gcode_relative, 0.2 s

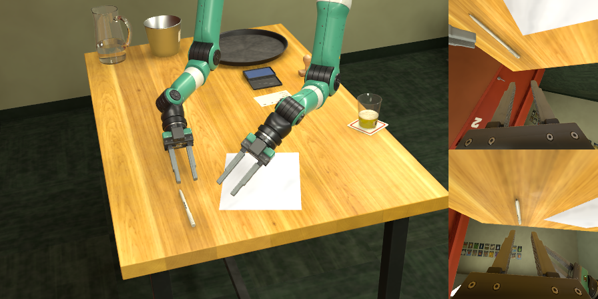R 490 3 66, 59 62 -51, -72 69 1, 34. L 519 157 108, 78 -30 -55, -1 88 -48, 34. Base. Camera 1548 880 994, -69 -49 -53, -55 84 -6

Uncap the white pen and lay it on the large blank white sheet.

T1 G91 G1 X8.8 Y-0.4 Z-5.7 A0.2 B-0.1 C-0.5 S33.6
T2 G91 G1 X-0.3 Y-1.4 Z-0.6
